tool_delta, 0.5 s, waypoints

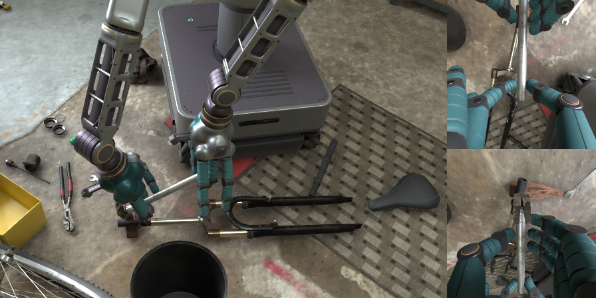R -153 1249 838, 29 94 19, -38 -7 92, 28, tips 0 -30 232, 37 26 234, 0 27 234, -37 26 235. L 10 1186 898, -14 99 -6, -36 0 93, 15, tips 0 23 231, 37 -139 226, 0 -20 234, -37 -124 232. Camera 1402, 5 76 65, 100 -7 0

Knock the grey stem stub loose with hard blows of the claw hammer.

R492500498504501499503t500499500i500501500m500502500r500502500 L500500500500500500486t500483493i500497498m500527488r500500500
